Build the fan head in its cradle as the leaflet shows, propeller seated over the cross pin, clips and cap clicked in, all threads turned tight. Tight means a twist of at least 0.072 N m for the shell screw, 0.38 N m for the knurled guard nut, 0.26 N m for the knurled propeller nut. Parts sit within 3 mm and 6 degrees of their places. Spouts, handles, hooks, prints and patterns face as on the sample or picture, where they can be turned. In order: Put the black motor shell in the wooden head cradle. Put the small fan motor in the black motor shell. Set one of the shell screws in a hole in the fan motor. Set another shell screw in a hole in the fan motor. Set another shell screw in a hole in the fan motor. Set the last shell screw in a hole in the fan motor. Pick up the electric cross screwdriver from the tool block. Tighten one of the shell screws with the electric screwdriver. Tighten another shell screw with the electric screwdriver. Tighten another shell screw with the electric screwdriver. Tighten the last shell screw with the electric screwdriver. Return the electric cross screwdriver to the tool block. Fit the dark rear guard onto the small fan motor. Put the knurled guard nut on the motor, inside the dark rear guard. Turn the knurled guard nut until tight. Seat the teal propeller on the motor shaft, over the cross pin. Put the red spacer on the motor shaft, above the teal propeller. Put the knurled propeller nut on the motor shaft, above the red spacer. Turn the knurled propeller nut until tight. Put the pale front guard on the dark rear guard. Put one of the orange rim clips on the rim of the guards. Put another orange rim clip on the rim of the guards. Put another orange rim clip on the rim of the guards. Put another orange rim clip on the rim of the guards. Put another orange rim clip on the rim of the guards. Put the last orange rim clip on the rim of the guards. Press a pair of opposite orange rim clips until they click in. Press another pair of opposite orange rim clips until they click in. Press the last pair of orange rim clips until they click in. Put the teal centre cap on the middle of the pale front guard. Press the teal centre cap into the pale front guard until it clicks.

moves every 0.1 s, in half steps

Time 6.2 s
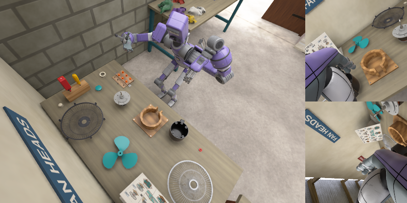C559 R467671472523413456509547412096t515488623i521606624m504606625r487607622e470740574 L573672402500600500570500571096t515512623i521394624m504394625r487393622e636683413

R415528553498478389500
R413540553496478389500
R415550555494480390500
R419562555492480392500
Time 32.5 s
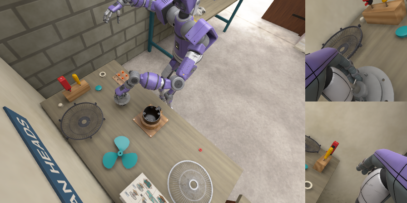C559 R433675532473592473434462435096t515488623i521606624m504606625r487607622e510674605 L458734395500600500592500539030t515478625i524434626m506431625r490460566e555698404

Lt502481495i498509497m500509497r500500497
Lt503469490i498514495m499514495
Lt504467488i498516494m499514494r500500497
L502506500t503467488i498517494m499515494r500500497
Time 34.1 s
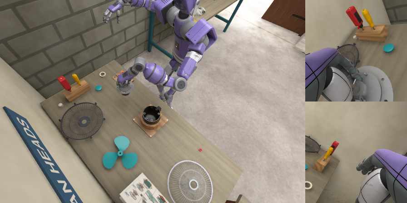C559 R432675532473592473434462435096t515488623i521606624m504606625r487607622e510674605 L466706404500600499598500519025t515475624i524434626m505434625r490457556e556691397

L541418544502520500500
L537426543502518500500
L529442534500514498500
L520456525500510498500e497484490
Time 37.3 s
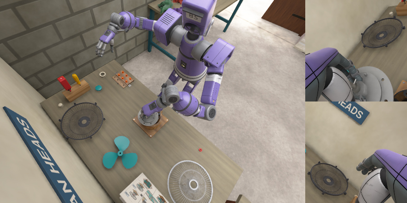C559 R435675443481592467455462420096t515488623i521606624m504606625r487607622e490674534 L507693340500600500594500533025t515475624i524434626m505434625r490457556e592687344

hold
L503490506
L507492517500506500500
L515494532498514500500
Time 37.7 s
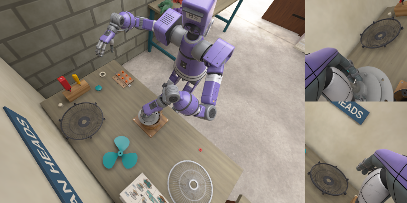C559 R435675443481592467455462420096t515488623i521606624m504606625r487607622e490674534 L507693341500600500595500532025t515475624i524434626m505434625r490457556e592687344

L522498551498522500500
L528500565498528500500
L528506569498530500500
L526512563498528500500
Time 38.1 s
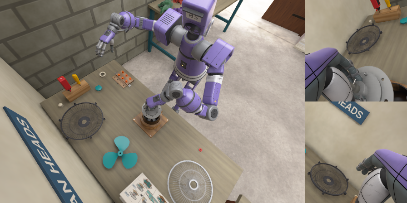C559 R435675443481592467455462420096t515488623i521606624m504606625r487607622e490674534 L512695353499600498599501514025t515475624i524434626m505434625r490457556e597690345

L519516546500522500500t502468488
L512512528500516500500
L506504513
L501496506500504500500
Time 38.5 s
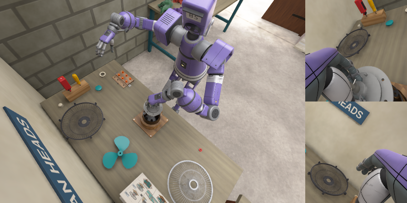C559 R435675443481592467455462420096t515488623i521606624m504606625r487607622e490674534 L515699359499600498600501502025t515475624i524434626m505434625r490457556e600693347

L500490502
hold
L500492500
L500506500500498500500
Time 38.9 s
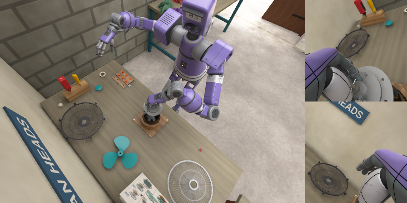C559 R435675443481592467455462420096t515488623i521606624m504606625r487607622e490674534 L515699359499600498600501501025t515475624i524434626m505434625r490457556e600693347

L498524500500496500500
L500540502
L500550502
L500554500
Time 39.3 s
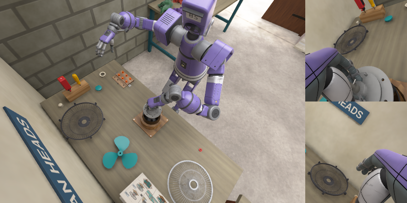C559 R435675443481592467455462420096t515488623i521606624m504606625r487607622e490674534 L515708359499600498600501503025t514475624i524434626m505434625r490457556e604696349

L500552500
L502542502
L502528502
L500510502
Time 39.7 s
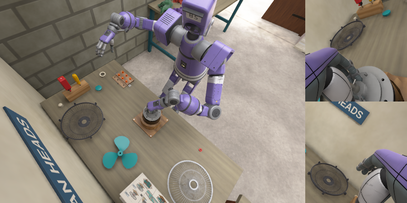C559 R435675443481592467455462420096t515488623i521606624m504606625r487607622e490674534 L515720359499600498600501503025t514475624i524434626m505434625r490457556e608700353

hold
hold
hold
hold
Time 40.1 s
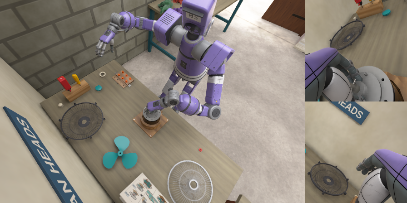C559 R435675443481592467455462420096t515488623i521606624m504606625r487607622e490674534 L515720359499600498600501503025t514475624i524434626m505434625r490457556e608700353

hold
L500488502
hold
hold
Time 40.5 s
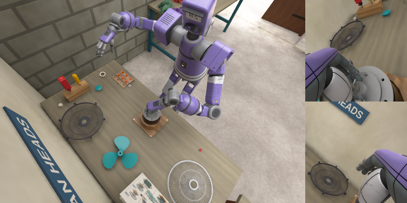C559 R435675443481592467455462420096t515488623i521606624m504606625r487607622e490674534 L515720359499600498600501503025t514475624i524434626m505434625r490457556e608700353

hold
L502496502
L502502500498500502500
L502506500
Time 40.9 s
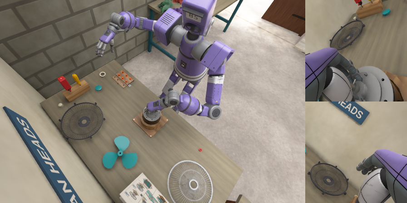C559 R435675443481592467455462420096t515488623i521606624m504606625r487607622e490674534 L515721359499600498600502503025t514475624i524434626m505434625r490457556e608701353

L500504500
L500500502
hold
hold
L500500502t503475492i498512496m501512495
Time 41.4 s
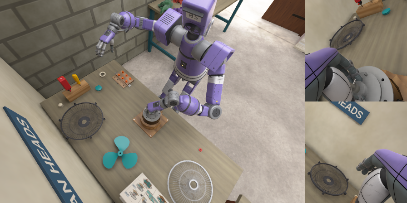C559 R435675443481592467455462420096t515488623i521606624m504606625r487607622e490674534 L515723359498600498600502503025t514475624i524434625m505434625r490457556e609701354

Lt501491498i499504499m500504499
Lt500501500i500499500m500499500
Lt500501500i500499500m499499500
Lt500501500i500498500m500498500
Lt500502500i500498500m500498500
Lt500505500i500495500m500495500r500501502
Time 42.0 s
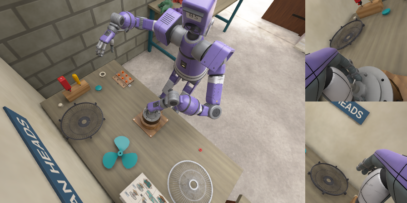C559 R435675443481592467455462420096t515488623i521606624m504606625r487607622e490674534 L515723359498600498600502503031t514477624i524432626m505430626r490457556e609701354

Lt501508500i500491500m501491500r500501505
Lt501505500i500493500m501493500r500501505
Lm501497500r500501506
Lr500501505
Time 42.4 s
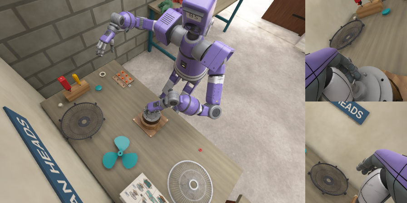C559 R435675443481592467455462420096t515488623i521606624m504606625r487607622e490674534 L515723359498600498600502503045t515484624i524423626m506423626r490459561e609701354

Lr500501504
L500494500
L500470500r500500501
L500442500r500500501
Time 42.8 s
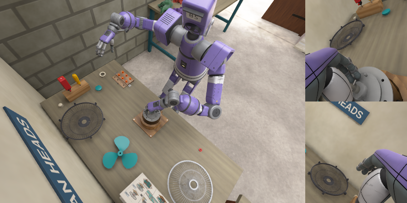C559 R435675443481592467455462420096t515488623i521606624m504606625r487607622e490674534 L515722359498600498600502503045t515484624i524423626m506423626r490460565e609701353

L500420500
L500414498
L500422500
L500440500
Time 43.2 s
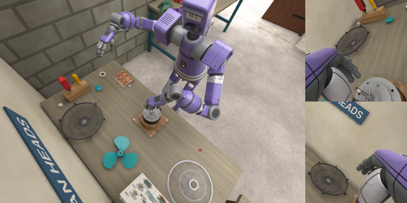C559 R435675443481592467455462420096t515488623i521606624m504606625r487607622e490674534 L515705359498600497600502503045t515484624i524423626m506423626r490460566e603695348

L500466500
hold
hold
L500500500
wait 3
L500502498
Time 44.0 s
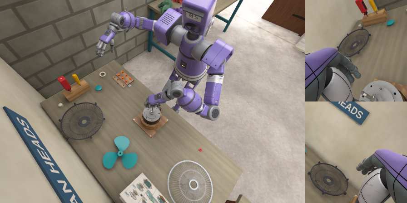C559 R435675443481592467455462420096t515488623i521606624m504606625r487607622e490674534 L515700359498600498600502503045t515484624i524423626m506423626r490460566e601693347

hold
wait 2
Rm500499500
Ri498500500m500485500r500492501
Ri496500500m500453485r500462496
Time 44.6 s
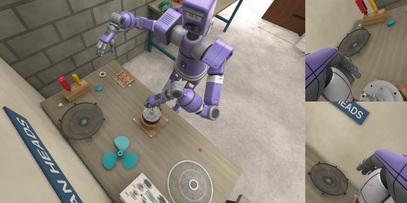C559 R435675443481592467455462420096t515488623i521606624m504603625r488605622e490674534 L515701359498600498600502503045t515484624i524423626m506423626r490460566e601693347

Ri495500500m501445465r502437471
Rm502458453r502446450
Ri498500500m502482464r503473454
Rr501495473
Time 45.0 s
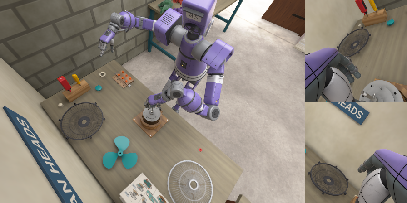C559 R435675443481592467455462420072t515488623i516604624m506545580r490540577e490674534 L515701359498600498600502503045t515484624i524423626m506423626r490460566e601693347

hold
Rr500501495
R510514499502494500500t500505501i500495501 L504508487505502503500
R526542498508484501500t500511501i500489501 L515522463510508511500
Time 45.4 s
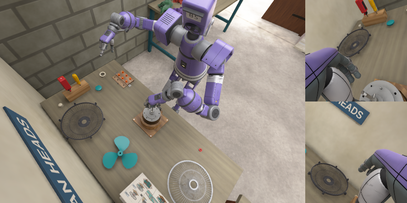C559 R436676443482593467456462419070t515489623i516604624m506543575r490540566e490675534 L515701359498600498600503503045t515484624i524423626m506423626r490460566e602693347

R540570496512474502500t500512501i500489501 L525538440517514518500
R547588493515468504500t500511499i500488496 L532550427521518521500
R547596489515466506500t500511493i500487487 L532558427524518523500
R544604483517464506500t500512486i500486483 L531564425524518523500
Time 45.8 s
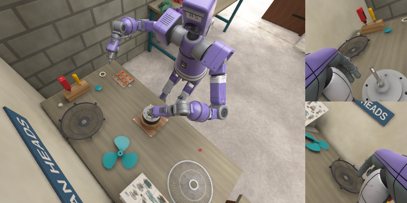C559 R444692442485595472474469408045t515505623i516586621m506543575r490541566e494680535 L520710346485598513598516492045t515484624i524423626m506423626r490460566e617696350

R537604478515464506500t501511484i501489487 L530564429525518519500
R529606477515464506500t501509488i501490494 L528566431525520517500
R523608480515464508500t501512494i501490499 L523574440527520516500
R518610487515464508500t500510498i501489500 L521582448528520514500
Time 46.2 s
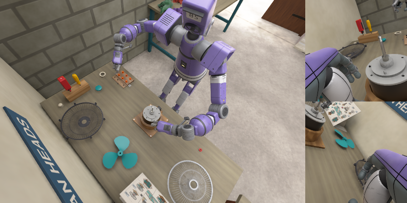C559 R451714438487597480500479402024t517519607i517571608m506543575r490541566e493680534 L526724333476591534594531484045t515484624i524423626m506423626r490460566e618698353

R513608492514464510500t501511500i501495500 L515580463526518510500
R509612495512464510500i501496500 L509572478522516509500
R507612495512464510500t501504500i500499500 L505552491515510504500
R508612497512464510500t500498498i501492497m500500499r500500499 L502526498506504501500
